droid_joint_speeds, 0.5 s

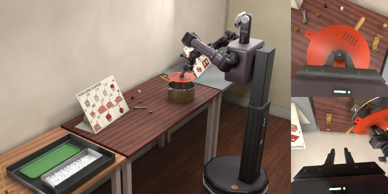R joints 29 69 -11 141 -68 -30 117, 488 -196 1117, 78 26 -56, -31 95 0, 30. L joints 115 7 -118 100 -70 -6 18, 527 31 992, 45 14 -88, 30 -95 0, 30. Torso joints 749. Base. Camera -953 2464 2146, 55 -72 -43, -80 -60 0

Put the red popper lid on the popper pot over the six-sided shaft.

[0.00, 0.00, 0.00, 0.00, 0.00, 0.00, 0.00, 0.73, -0.09, -0.03, -0.05, -0.03, 0.05, -0.08, 0.01, 1.00, 0.000, 0.000, 0.000, 0.000]
